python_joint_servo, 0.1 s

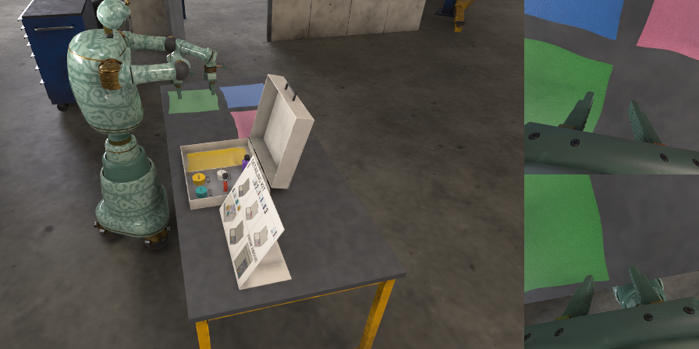R joints 94 -4 -101 92 -122 95 -111, 364 95 131, -1 0 -100, 0 -100 0, 54. L joints 84 18 -81 73 112 -110 89, 555 94 134, 0 0 -100, 0 -100 0, 54. Torso joints 335. Base. Camera 284 -2023 1160, 21 76 -61, 97 -26 1
right.servo_j([1.644, -0.075, -1.761, 1.614, -2.124, 1.660, -1.945])
right.gripper.move(0.054)
left.servo_j([1.458, 0.315, -1.421, 1.275, 1.955, -1.916, 1.558])
left.gripper.move(0.054)
torso.move(0.335)
base.move(0.000, 0.000, 0.000)

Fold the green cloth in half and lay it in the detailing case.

left.servo_j([1.458, 0.315, -1.421, 1.276, 1.955, -1.916, 1.559])
base.move(-0.001, 0.043, 0.000)
